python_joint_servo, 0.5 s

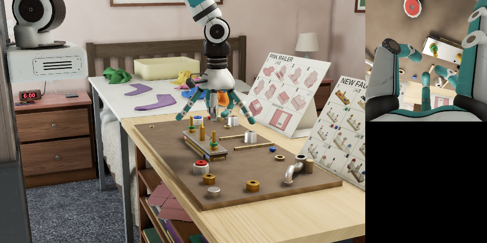R joints 24 37 111 0 31 -78, 510 -196 148, 0 0 -100, 59 81 0, 35, tips 0 -26 133, 106 -34 135, 15 21 132, -15 21 133, -104 -34 136. Torso joints 836. Base. Camera 5 -1262 457, 34 90 -26, 93 -36 -2
arm.servo_j([0.414, 0.654, 1.938, 0.008, 0.549, -1.365])
arm.gripper.move(0.035)
arm.move_thumb(0.000, -0.026, 0.133)
arm.move_index(0.106, -0.034, 0.135)
arm.move_middle(0.015, 0.021, 0.132)
arm.move_ring(-0.015, 0.021, 0.133)
arm.move_little(-0.104, -0.034, 0.136)
torso.move(0.836)
base.move(0.000, 0.000, 0.000)

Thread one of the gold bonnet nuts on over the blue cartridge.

arm.servo_j([0.457, 0.690, 1.903, 0.007, 0.551, -1.406])
arm.gripper.move(0.036)
arm.move_index(0.112, -0.036, 0.129)
arm.move_middle(0.015, 0.020, 0.132)
arm.move_ring(-0.016, 0.021, 0.133)
arm.move_little(-0.112, -0.037, 0.129)
